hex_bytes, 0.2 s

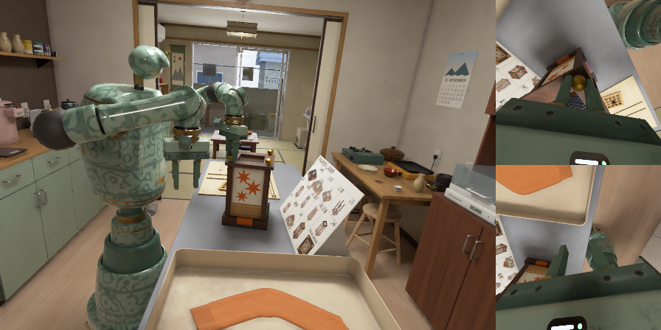R -144 285 702, 0 100 0, -93 0 -38, 40. L -39 287 1005, 0 100 0, -65 0 76, 24. Base. Camera 1405, 2 30 95, 100 -7 0

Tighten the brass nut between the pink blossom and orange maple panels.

800800800800800800A238007E98017F0818D38DE0800800800
